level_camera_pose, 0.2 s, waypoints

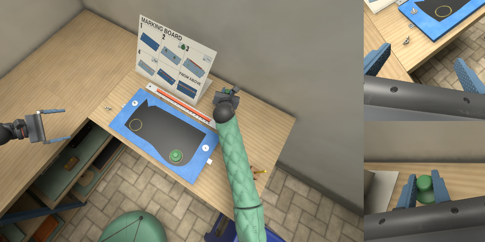R 210 728 429, 26 51 82, 95 0 -30, 25. L -533 675 239, 76 53 37, 19 36 -91, 110. Camera 820, -2 94 35, 100 2 0
R553682357526551582595500470025 L367669310576553537519536409110

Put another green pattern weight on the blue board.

R540679351518551584598500479000
